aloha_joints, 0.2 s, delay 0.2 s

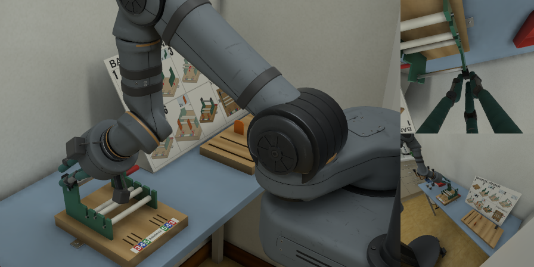R joints -71 69 51 130 17 -59 -14, 615 156 135, 77 1 -64, -33 86 -38, 19. Torso joints 766. Base. Camera -183 723 766, 54 -68 -49, -78 -62 0
[-1.235, 1.212, 0.886, 2.269, 0.292, -1.035, -0.248, 0.14, 0.766, 0.000, 0.000, 0.000]

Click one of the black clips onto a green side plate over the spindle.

[-1.236, 1.215, 0.898, 2.266, 0.294, -1.046, -0.245, 0.23, 0.766, 0.000, 0.000, 0.000]
